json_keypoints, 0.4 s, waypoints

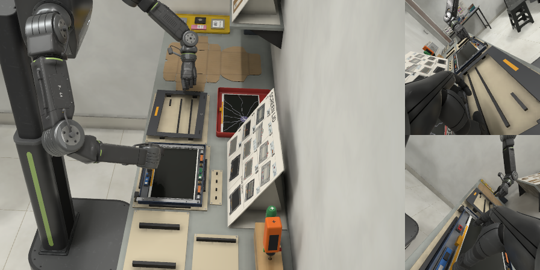R 344 -174 54, 0 22 -97, 1 97 22, 49, tips 13 -3 105, 13 81 106, 5 36 62, -8 34 55, -18 33 50. L 434 255 71, 0 -10 -99, -4 99 -10, 20, tips 14 -16 90, 14 -62 92, 6 -36 63, -8 -34 55, -18 -33 50. Base. Camera 558 -1561 1340, -2 77 -64, 100 4 2
{"right": {"points": [344.8, -200.9, 170.6, 344.0, -207.7, 46.0, 344.8, -140.4, 61.4], "thumb": [12.9, -2.9, 105.3], "index": [12.6, 81.1, 106.2], "middle": [5.4, 36.4, 62.0], "ring": [-8.0, 33.8, 55.1], "little": [-18.0, 33.2, 50.0]}, "left": {"points": [434.6, 267.1, 190.6, 433.2, 275.0, 69.2, 434.8, 235.0, 73.2], "thumb": [14.1, -16.3, 90.3], "index": [14.0, -61.8, 91.5], "middle": [5.6, -36.5, 62.9], "ring": [-8.0, -33.6, 55.2], "little": [-17.9, -32.7, 49.9]}, "base": [0.0, 0.0, 0.000]}

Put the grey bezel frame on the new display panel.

{"right": {"points": [380.3, -75.1, 173.0, 379.1, -89.6, 50.8, 380.5, -35.4, 56.6], "thumb": [12.0, 7.0, 92.3], "index": [12.6, 68.3, 90.8], "middle": [5.4, 36.4, 63.0], "ring": [-8.3, 33.8, 54.8], "little": [-17.2, 33.2, 50.3]}, "left": {"points": [416.9, 316.6, 169.2, 418.2, 336.5, 49.2, 416.7, 296.2, 49.2], "thumb": [14.1, -15.8, 90.4], "index": [14.0, -62.8, 91.6], "middle": [5.6, -36.5, 63.0], "ring": [-8.0, -33.8, 55.1], "little": [-17.8, -32.8, 50.4]}}
